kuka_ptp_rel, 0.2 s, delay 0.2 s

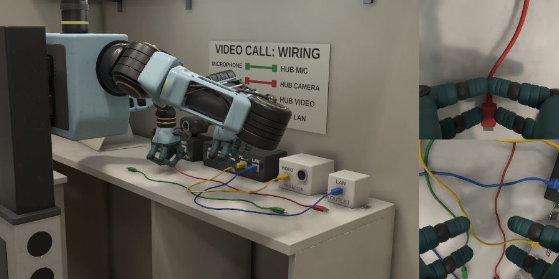R joints 51 57 -60 132 59 -93 59, 405 -178 945, 25 3 -97, 96 14 25, 35, tips 19 -26 110, 19 26 110, -19 25 110, -19 -25 110. L joints 44 38 -60 110 57 -99 73, 419 137 869, 0 0 -100, -97 -23 0, 0, tips 19 5 108, 19 -7 108, -19 -13 108, -19 13 107. Torso joints 723. Base. Camera -564 -1172 1297, 65 73 -20, 75 -66 0

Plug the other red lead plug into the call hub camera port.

R: PTP_REL {A1 0.78, A2 -5.71, A3 -1.61, A4 -2.86, A5 -0.76, A6 -2.10, A7 2.19}
R: GRIP(35.1)
L: PTP_REL {A1 -2.86, A2 9.83, A3 2.43, A4 4.53, A5 3.49, A6 4.26, A7 -5.12}
